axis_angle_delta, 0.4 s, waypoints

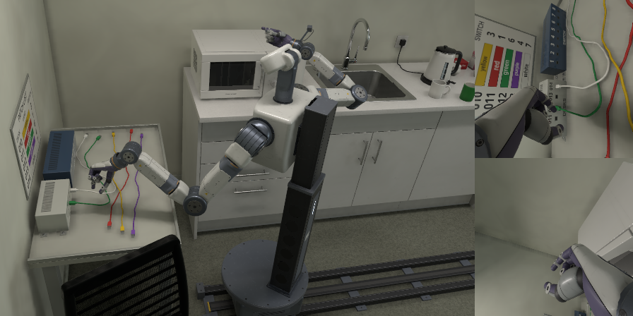R 340 -406 573, 62 69 37, 77 -63 -12, 14, tips 15 26 125, 16 67 125, 6 44 75, -10 40 66, -21 39 59. L 575 528 118, 5 54 -84, -100 8 -1, 15, tips 15 -25 124, 15 -68 125, 7 -43 74, -10 -40 66, -22 -40 59. Base. Camera -519 1539 1303, 36 -74 -57, -87 -49 8

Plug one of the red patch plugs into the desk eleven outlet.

right position: 0.0 0.0 0.0; gripper: 1.4; thumb: 0.0 0.0 0.0; index: 0.0 0.0 0.0; ring: 0.0 0.0 0.0; little: 0.0 0.0 0.0
left position: -7.4 3.1 -3.4; rotation: 0.00 0.01 1.00 26.9; gripper: 1.6; thumb: 0.0 0.0 0.0; index: 0.0 0.0 0.0; middle: 0.0 0.0 0.0; ring: 0.0 0.0 0.0; little: 0.0 0.0 0.0
base: 0.0 0.0 0.0
